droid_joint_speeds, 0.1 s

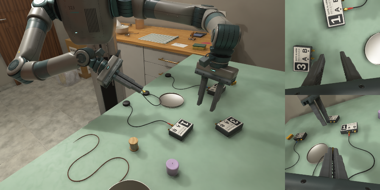R joints 59 3 -76 98 -134 46 48, 541 322 106, 21 84 -49, 76 -46 -46, 3. L joints 71 67 -70 77 -93 89 -33, 606 583 67, 2 -10 -100, -66 -75 6, 43. Torso joints 760. Camera 1173 389 486, -84 -7 -54, -5 100 -6

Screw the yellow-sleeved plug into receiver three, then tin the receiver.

[0.00, 0.00, 0.00, -0.01, 0.00, -0.01, 0.00, 1.00, 0.05, -0.11, -0.02, -0.32, -0.08, 0.05, -0.35, 0.59, 0.000]
